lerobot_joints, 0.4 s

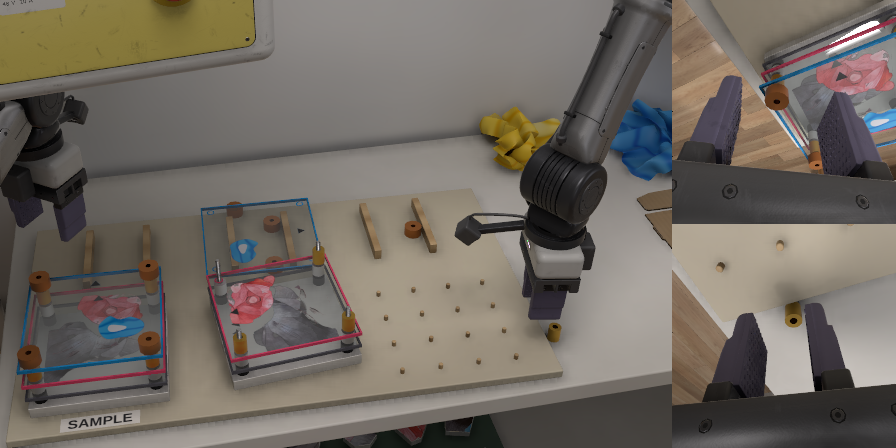R joints -41 81 -64 110 -32 -30 42, -76 -478 872, 0 1 -100, 95 -31 0, 31. L joints -25 7 -38 133 -10 -109 -10, 164 76 966, 0 0 -100, -71 -71 0, 56. Torso joints 634. Base. Camera -801 46 1628, 76 -26 -60, -33 -94 0
{"right_j1.pos": -41.2, "right_j2.pos": 81.3, "right_j3.pos": -63.6, "right_j4.pos": 109.6, "right_j5.pos": -31.8, "right_j6.pos": -29.8, "right_j7.pos": 42.5, "right_grip.pos": 33, "left_j1.pos": -24.8, "left_j2.pos": 7.1, "left_j3.pos": -38.5, "left_j4.pos": 133.0, "left_j5.pos": -10.3, "left_j6.pos": -108.9, "left_j7.pos": -10.4, "left_grip.pos": 60, "t1.pos": 634.0, "forward.pos": 0.0, "left.pos": 0.0, "turn_left.pos": 0.0}

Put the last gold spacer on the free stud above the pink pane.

{"right_j1.pos": -41.8, "right_j2.pos": 80.2, "right_j3.pos": -62.3, "right_j4.pos": 101.4, "right_j5.pos": -38.4, "right_j6.pos": -23.6, "right_j7.pos": 46.1, "right_grip.pos": 33, "left_j1.pos": -24.8, "left_j2.pos": 7.1, "left_j3.pos": -38.5, "left_j4.pos": 133.0, "left_j5.pos": -10.3, "left_j6.pos": -108.9, "left_j7.pos": -10.4, "left_grip.pos": 60, "t1.pos": 634.1, "forward.pos": 0.0, "left.pos": 0.0, "turn_left.pos": 0.0}
